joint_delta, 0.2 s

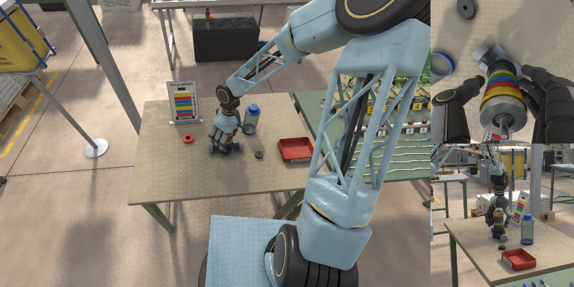R joints 10 33 37 122 -32 36 -91, 562 196 97, -2 1 -100, -77 64 2, 72, tips 0 -49 176, 30 47 178, 0 47 178, -30 46 178. Torso joints 487. Camera 13 209 828, 58 4 -82, 7 -100 0

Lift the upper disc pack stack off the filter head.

R500500500500500499501499t500501500i500499500m500499500r500500500
